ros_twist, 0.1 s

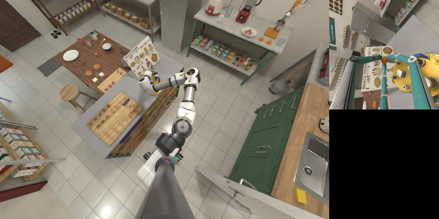R 606 -559 289, 50 -78 -39, -14 37 -92, 17, tips 0 -14 199, 13 8 199, -14 8 199. Base. Head -50 68. Camera 13 -54 1120, 24 -28 -93, -76 -65 0

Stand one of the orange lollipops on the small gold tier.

twist: {linear: {x: 0.001, y: -0.003, z: -0.008}, angular: {x: 0.00, y: 0.00, z: 0.00}}
gripper: {position: 0.003}
thumb: {thumb_x: 0.000, thumb_y: 0.000, thumb_z: 0.000}
index: {index_x: 0.000, index_y: 0.000, index_z: 0.000}
middle: {middle_x: 0.000, middle_y: 0.000, middle_z: 0.000}
cmd_vel: {linear: {x: 0.000, y: 0.000}, angular: {z: 0.00}}
head: {pan: 0.00, tilt: 0.00}
